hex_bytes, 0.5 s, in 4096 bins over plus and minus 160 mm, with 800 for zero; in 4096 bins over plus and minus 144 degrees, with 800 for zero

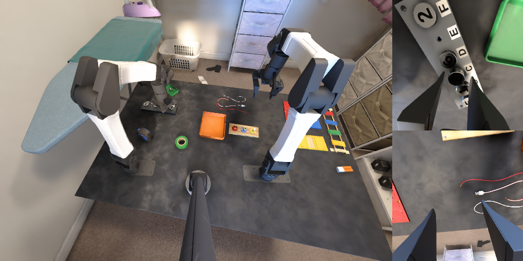R 324 501 477, -1 100 1, -100 -1 8, 75. L -193 592 503, 1 100 2, 70 -2 71, 42. Camera 1368, 0 87 50, 100 0 0

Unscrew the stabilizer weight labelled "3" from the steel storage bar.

8008008008008008000008107E67FD808800817D01
